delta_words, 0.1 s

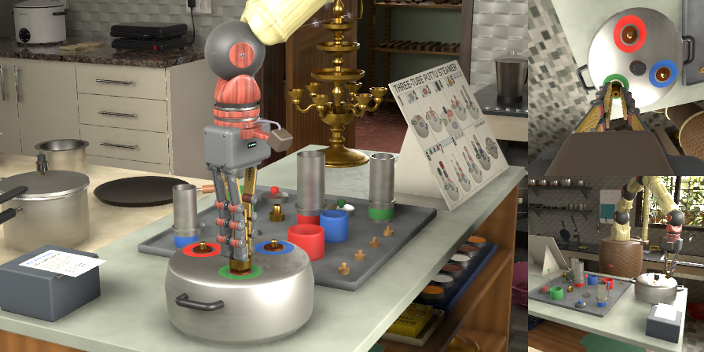R -39 427 1201, 1 100 1, 64 -1 77, 16. Base. Camera 571, 0 26 96, 100 1 0

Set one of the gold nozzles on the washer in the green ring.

R down 3 cw 10 close 7 B500500500
